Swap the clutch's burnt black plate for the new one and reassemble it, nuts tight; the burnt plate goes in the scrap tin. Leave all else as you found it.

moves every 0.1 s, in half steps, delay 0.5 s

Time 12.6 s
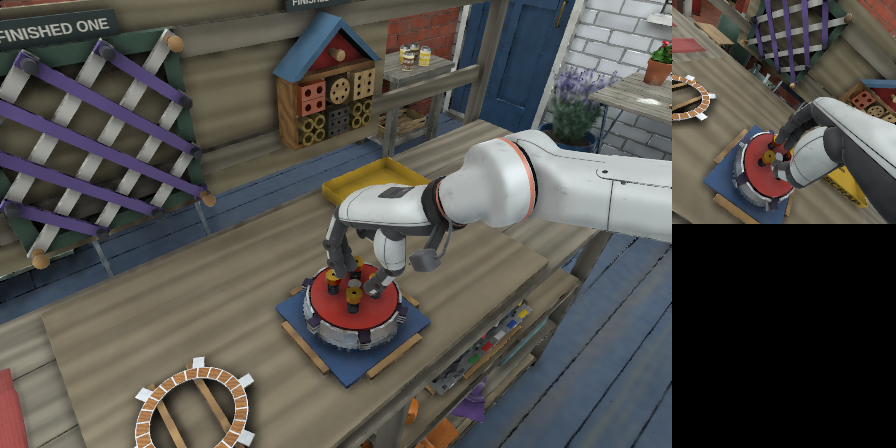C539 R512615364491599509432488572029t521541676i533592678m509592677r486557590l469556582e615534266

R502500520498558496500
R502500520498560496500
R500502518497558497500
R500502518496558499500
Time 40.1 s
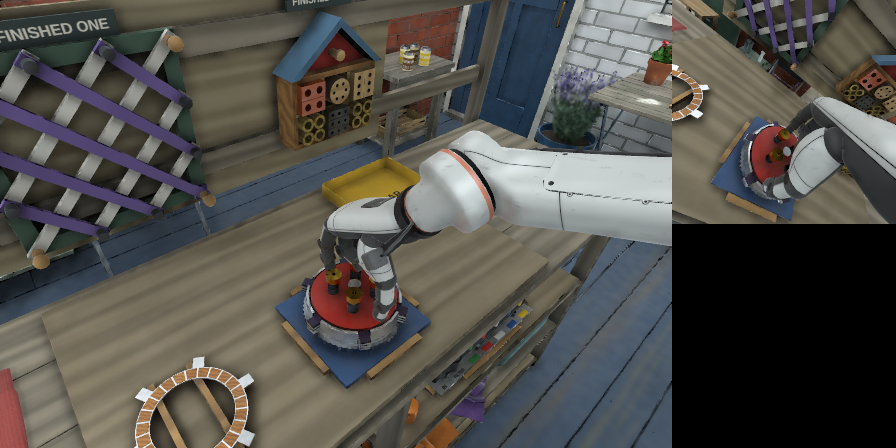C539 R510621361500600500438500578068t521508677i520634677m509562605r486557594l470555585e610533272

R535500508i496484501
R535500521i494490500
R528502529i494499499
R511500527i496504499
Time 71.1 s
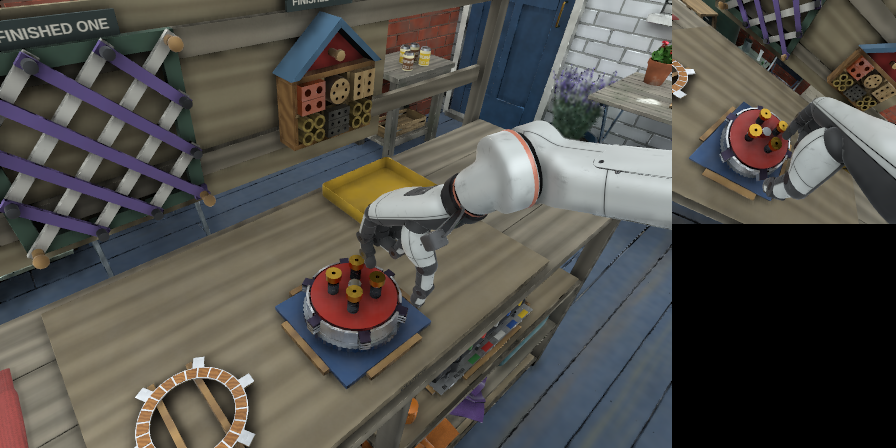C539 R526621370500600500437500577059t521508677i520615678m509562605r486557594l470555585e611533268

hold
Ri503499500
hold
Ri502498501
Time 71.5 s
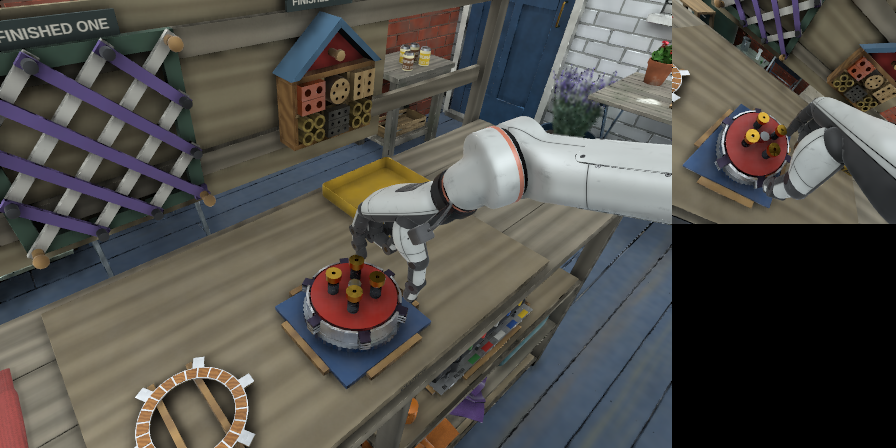C539 R524621372500600500437500578065t521508677i519627678m509562605r486557594l470555585e610533270

R495498496i502497501
R485498493i502496501
R477498486
R477498478i503494501
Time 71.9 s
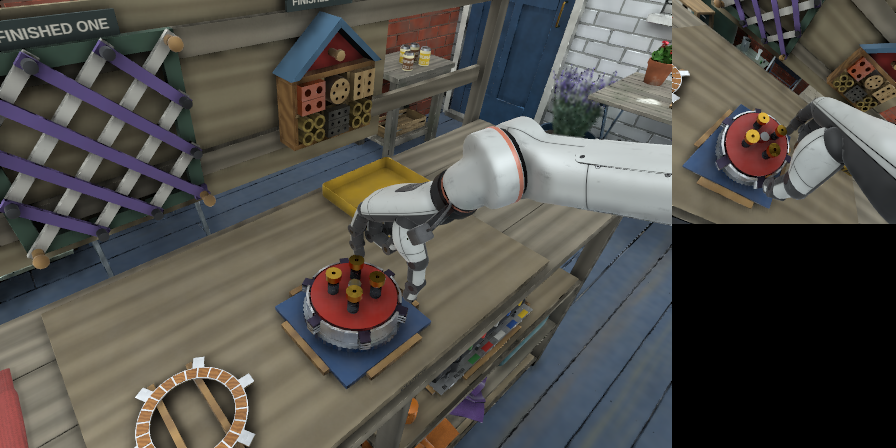C539 R524621372500600500437500578066t521508677i521628677m509562605r486557594l470555585e610533270

R485500472i503491501
R494500469i502488501
R506500471i501486501
R518500478i500485501
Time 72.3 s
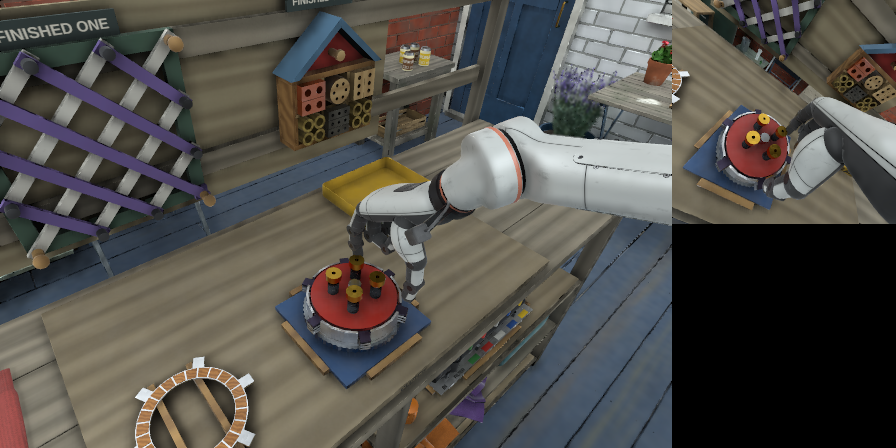C539 R522621371500600500438500578066t521508677i520630678m509562605r486557594l470555585e609533271

R527500489i499486500
R532498503
R533498514i498496500
R528500523i497502500
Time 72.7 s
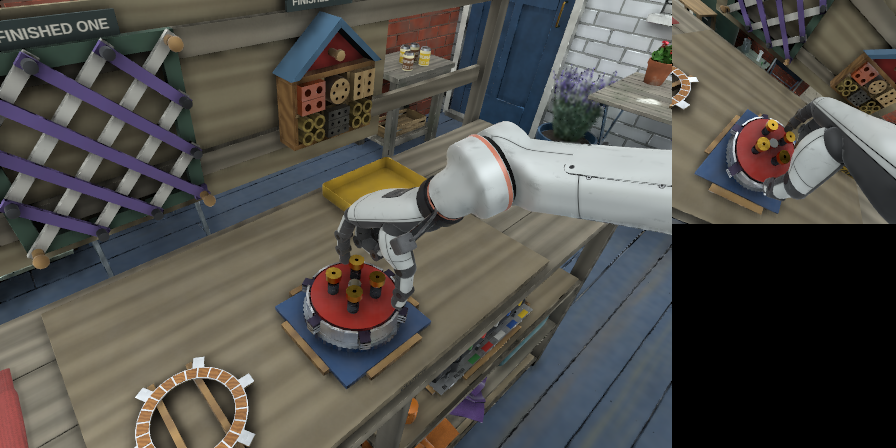C539 R518621366500600500437500578067t521508677i524631678m509562605r486557594l470555585e612533269

R516500524i496505500
R507500526i496508499
R496500523i498509500
R486500517i499508500
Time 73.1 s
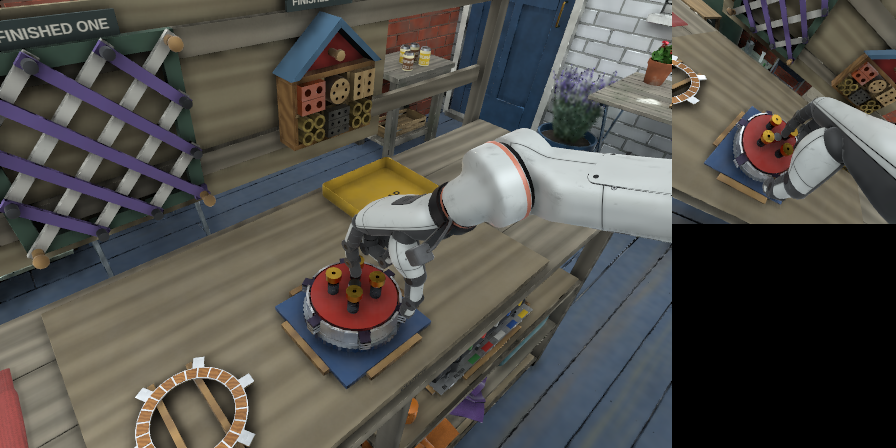C539 R523621365500600500436500577059t521508677i524615678m509562605r486557594l470555585e614534266

R483498512i500506500
R484498513
R490496515i502502500
R498486509i502499500
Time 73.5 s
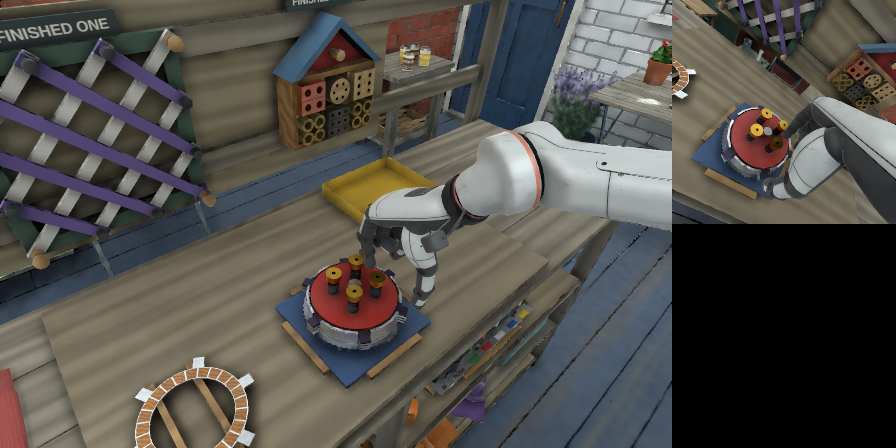C539 R526621370500600500437500578061t521508677i520619678m509562605r486557594l470555585e611533268

R502474501
R503466500
R502468501i500499500
R500474500
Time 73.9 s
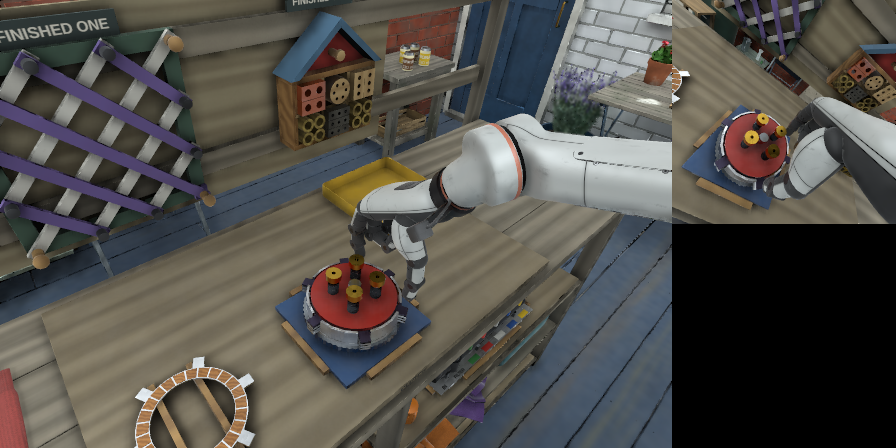C539 R523621373500600500437500577065t521508677i520626678m509562605r486557594l470555585e608533272

R501482498
hold
R502496501
hold
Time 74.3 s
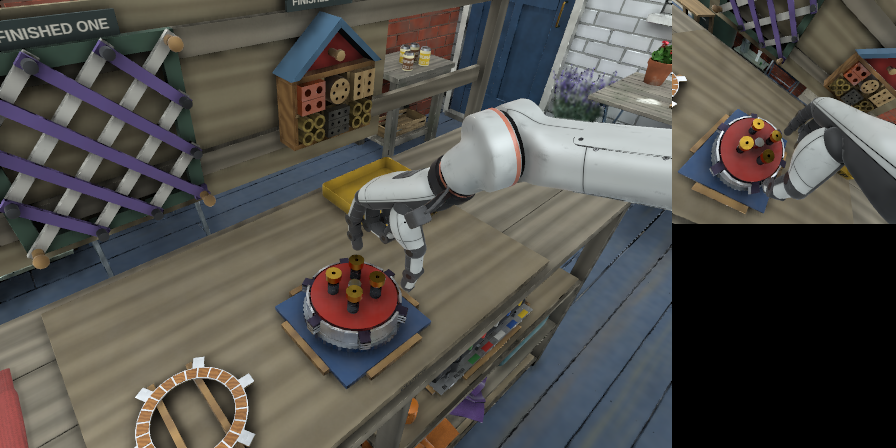C539 R523615374500600500437500578064t521508677i521625678m509562605r486557594l470555585e609533271

hold
hold
Rt500499500i501502500m500500502
Rt500493500i504509501m499502521
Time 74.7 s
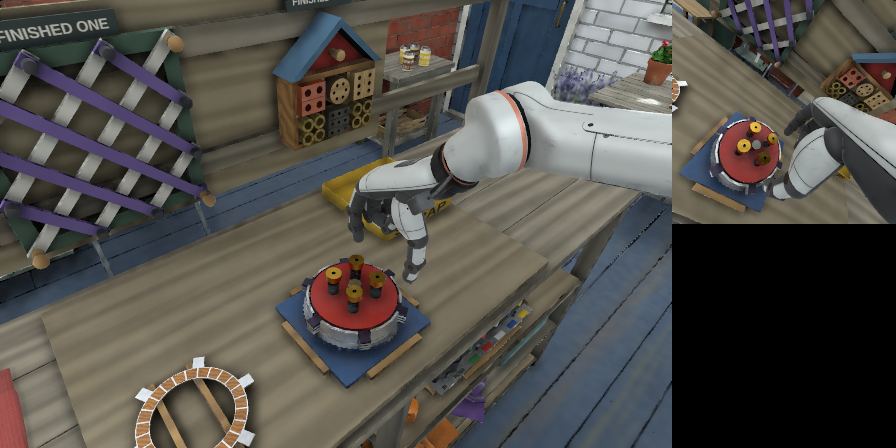C539 R523612374500600500437500577064t521508677i521625678m509562605r486557594l470555585e609533270

Rt500484500i508517501m498521551
Rt500482499i508518499m499566565
Rt500484498i508509499m501580546
Ri505507498m502553518
Rm502526501
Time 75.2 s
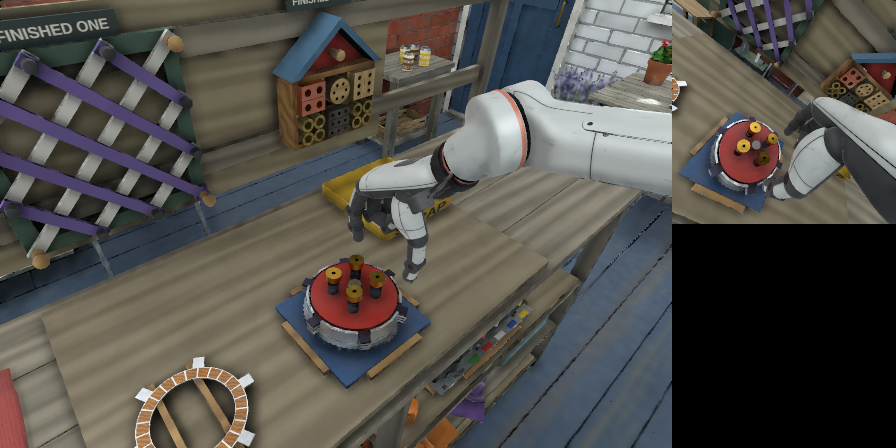C539 R522612374500600500437500577065t521508677i522626678m509562607r486557594l470555585e609533270

Rm501511500
hold
hold
hold
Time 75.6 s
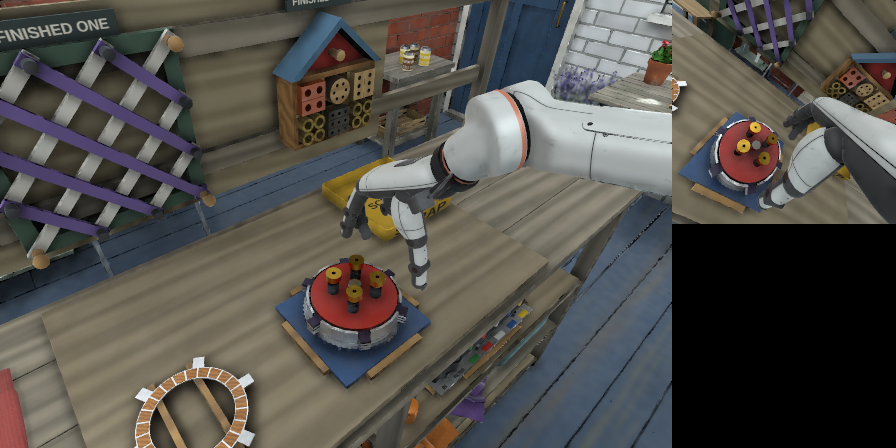C539 R522612374500600500437500577135t521486675i533646678m508638678r486557594l470555585e609533270

R493498502500502500500t500508502i500494501m500498500
R485498506500506500500t500514502i500488501m500492500
R484498507500518500500t500517501i500485501m500488500
R486498507500532500500t500512500i500488500m500488500
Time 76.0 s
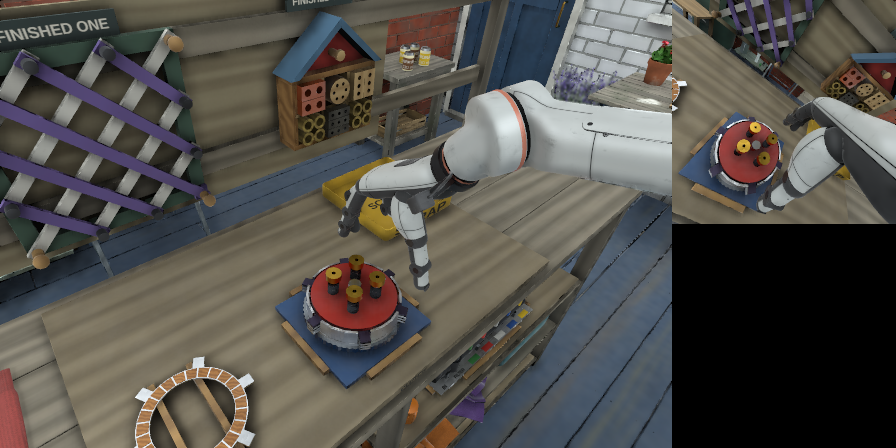C539 R522612374500600500437500577136t521484675i534649677m509649678r486557594l470555585e609533270

R489498504500544500500t500510500i500488500m500488500
R492498504503550500500t500511500i500488500m500488500
R495498503503554500500t500513500i500488500m500488500
R495498503501558498500t500511500i500488500m500488500
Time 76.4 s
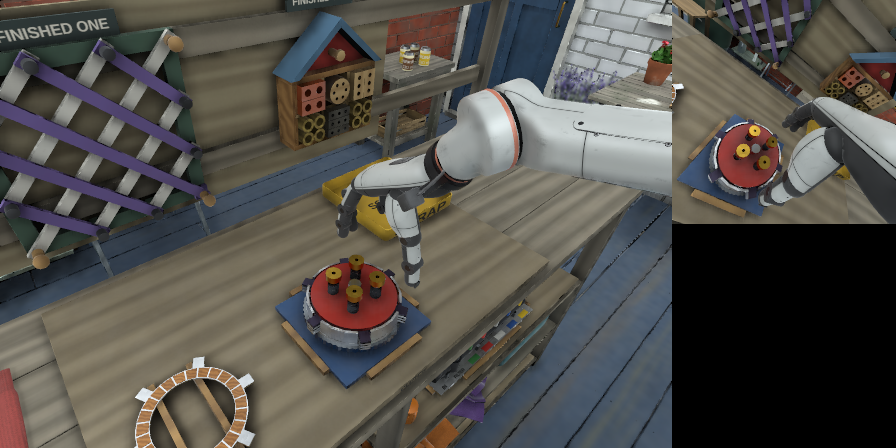C539 R520612375500600500440500580125t521495677i534639678m509643678r486557594l470555585e608533272

R495498503501558498500t500509500i500488500m500488500
R496500502501558498500t500509500i500488500m500488500
R496500502498558499500t500509500i500488500m500488500
R494500501498558499500t500509500i500488500m500488500
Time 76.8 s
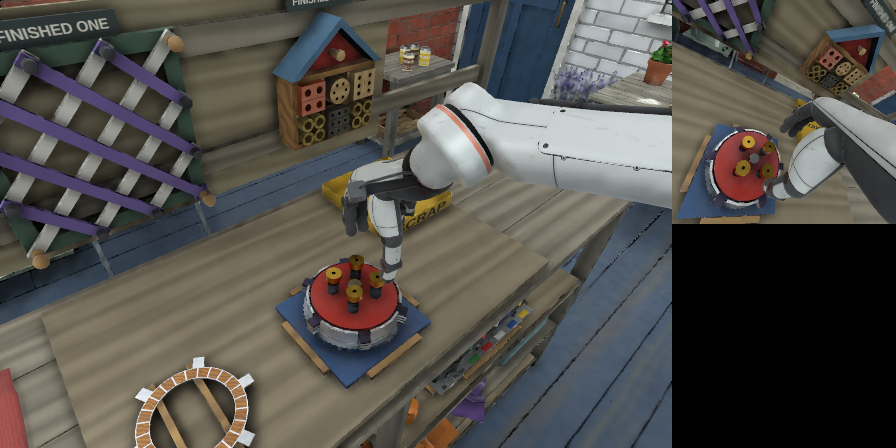C539 R518612376499600500475500597089t521512677i534621678m509625678r486557594l470555585e606532275

R494502501498558499500t500509500i500488500m500488500
R496502502500558497500t500510500i500495500m500488500
R496502502498556499500t500510500i500494500m500495500
R493502502498552499500t500504500i500497500m500495500
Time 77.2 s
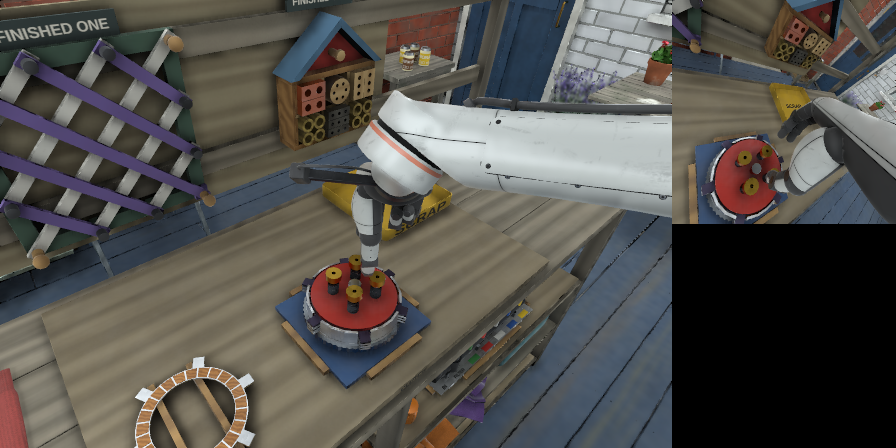C539 R517611377499600501520500598062t521524677i534605678m509610678r486557594l470555585e598533282

R492504504497540497500t500504500m500496500
R489510504497526497500t500503499i500498499m500497499r500500499
R493510502498512499500t501512497i499494498m500495498r500500497l501500497
R497508500498504499500t500502500i500499500m500499500r499500500l501500500
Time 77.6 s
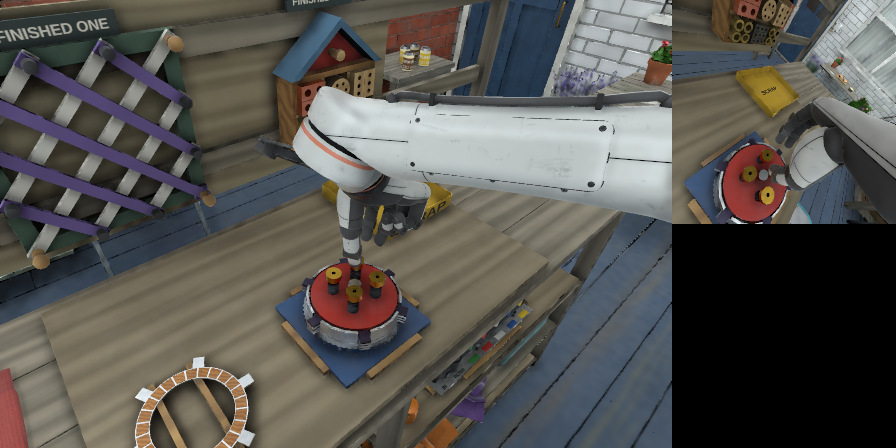C539 R515611377499600501560500580038t521536677i534595678m509596678r486557594l470555585e586535290

R503504500t500506499i500498500m500497500r500500498l500500499
R503502500t499496501i501503501m500502501r500500502l500500502
R503500500r500500501l500500501
hold
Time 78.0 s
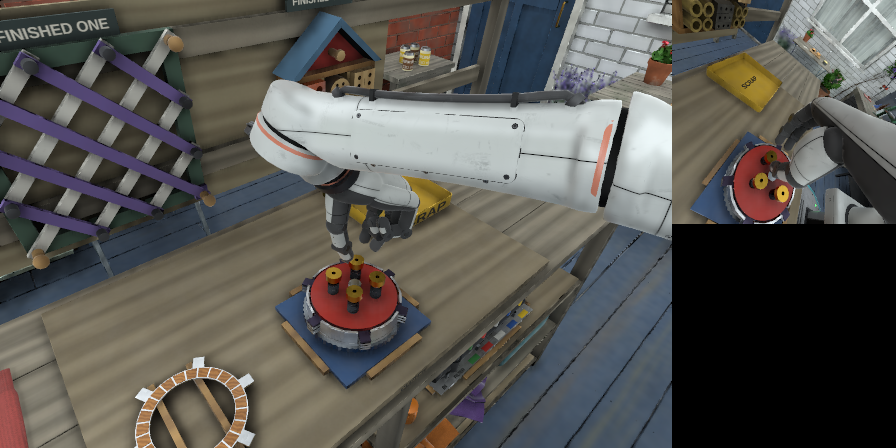C539 R513613378500600501576499565027t522542676i533590677m509592677r486557593l470555584e577538295

hold
R503508500
R503516500
R501522498
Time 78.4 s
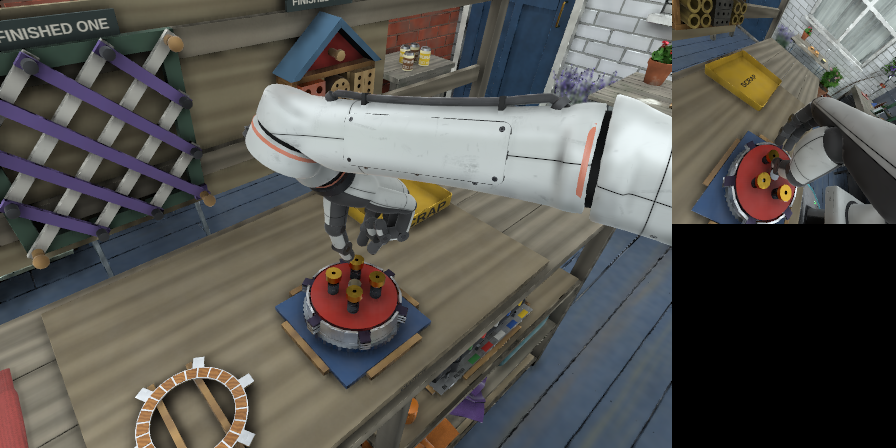C539 R513614378501600500576499565027t521543676i534591678m509591678r486557594l470555584e576538296

R501524498
R503522497
R504514498
R503510500t500498501
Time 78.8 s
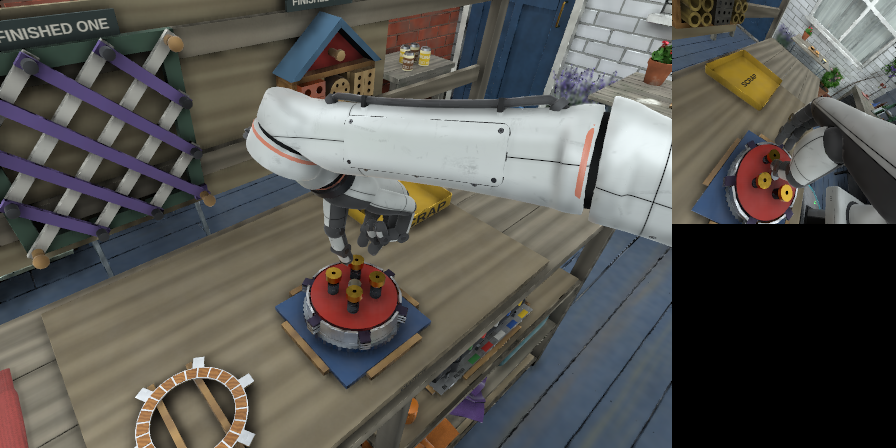C539 R513616378501600500576499565029t521542676i534591678m509592678r486557594l470555585e576539296

R503510500500500500500
hold
hold
R501512498t500502500i500498500m500498500
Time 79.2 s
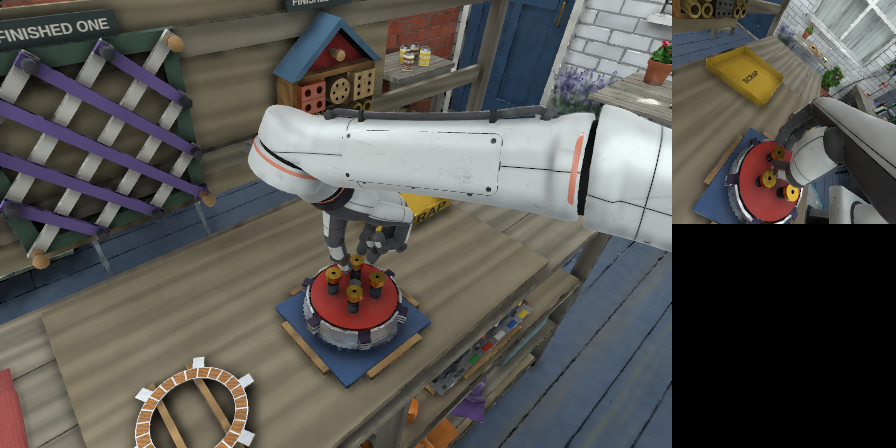C539 R513619378500600500576500565028t521542676i534591678m509592678r486557594l470555585e576539296

Rt500504500i500496500m500495500
R501514498i500495500
R503514500501498496500t500504500i500495500m500495500
R501500498501486498500t500499500i500501500m500495500
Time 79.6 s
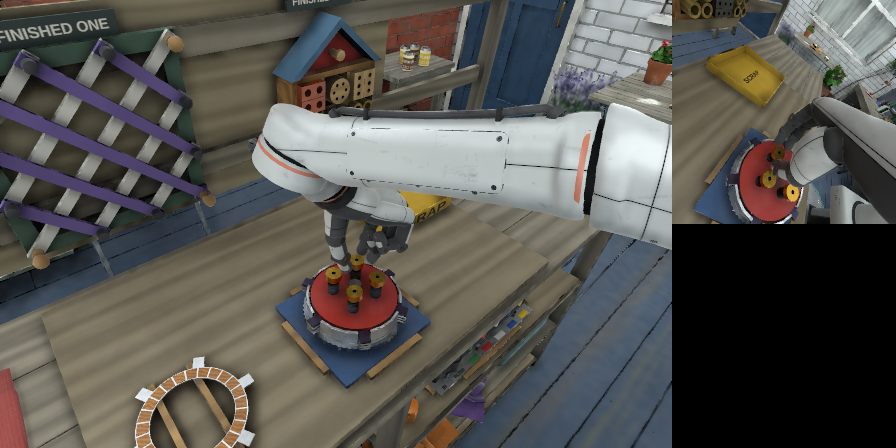C539 R513619378499600500576501565028t521542676i534591678m509592678r486557594l470555585e576538296

R501498498500470500500t501502499i499499499m500499499
R504498498500452500500t501511497i498494498m500496498r500501497l501501497
R504498498502440501500t502519494i498490497m500493496r500500496l501501496
R506496499502434501500t502521494i498489497m499491496r500500496
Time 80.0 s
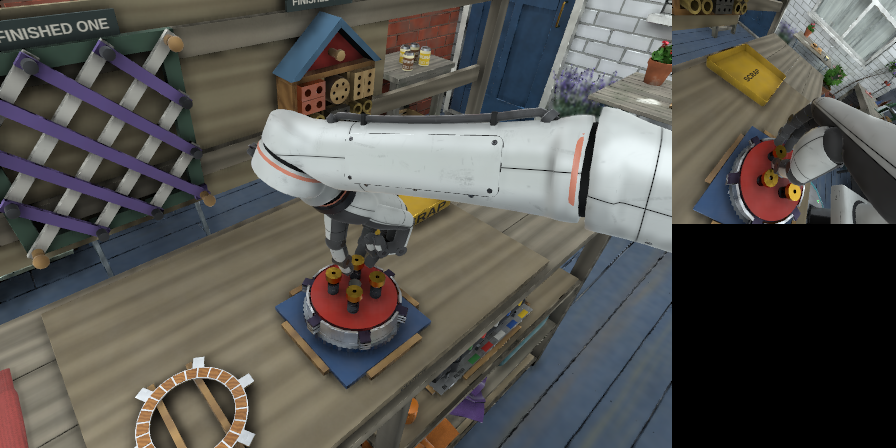C539 R513621378500600500575500566020t521546676i534587678m509587678r486557594l470555585e576539296

R504496501502434501500r500500496l501501496
R504496501500434503500t502519494r500500496
R504496501500434503500m500492497r500501496l501501497
R506496502502434501500r500501496l500501497
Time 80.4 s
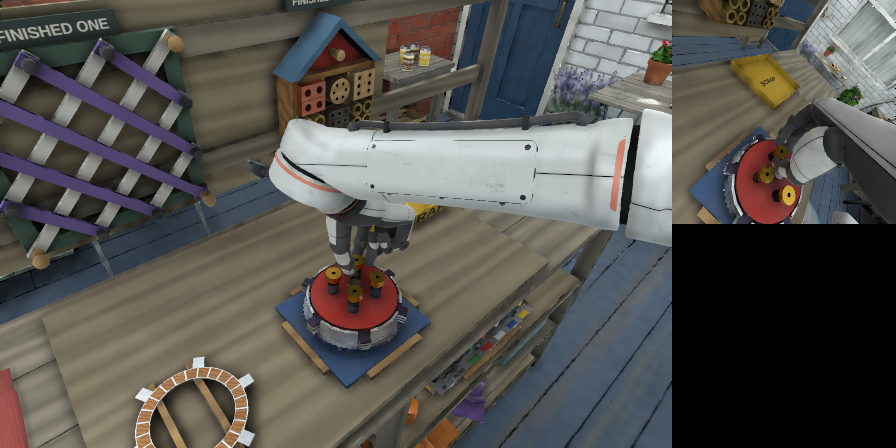C539 R513622378501600499555500583018t521547676i533587678m509586677r486557592l470556583e581536293

R504496501500434503500
R504496501500440503500r500501496l500501497
R506496502500448503500
R503496503500452503500r499501497l500501497
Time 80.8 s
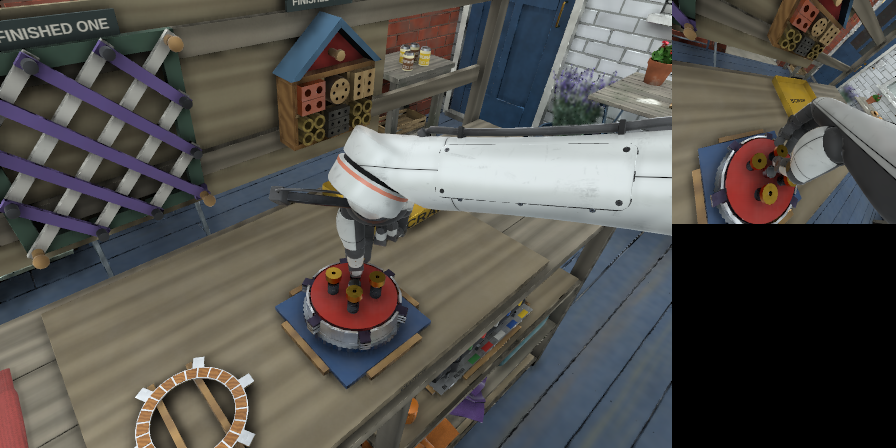C539 R513622378501600499502501600015t521549676i533586678m508585677r486557586l470557578e596533284

R503496503500454503500
R503496503500456503500r499502498
R503496503500456503500
R502496504500456503500
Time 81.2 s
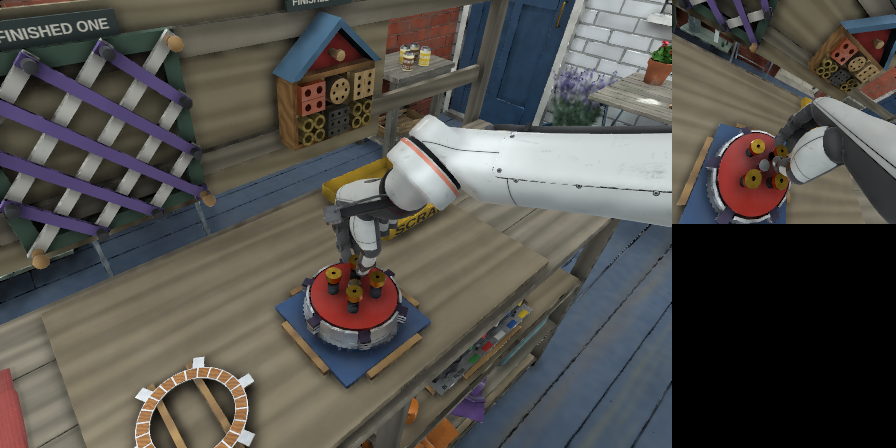C539 R513621378501600499458501591015t521549676i533587678m508585677r486559582l469559574e602532280

R502496504499456502500
R502496504499454502500
R500496503499450504500
R500496503499446504500
